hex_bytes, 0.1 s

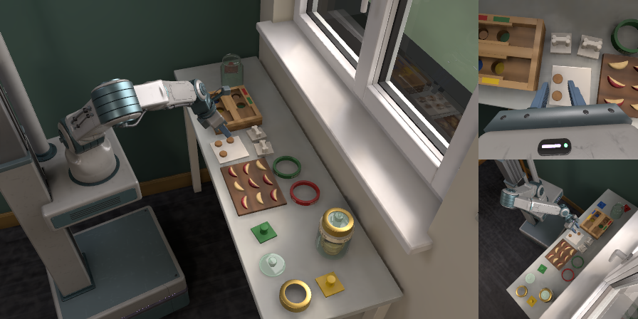R -57 1006 1135, 41 88 23, 51 -1 -86, 38. Base. Camera 1079, 0 71 70, 100 1 0

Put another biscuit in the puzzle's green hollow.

8087F683E800800800A75800800800
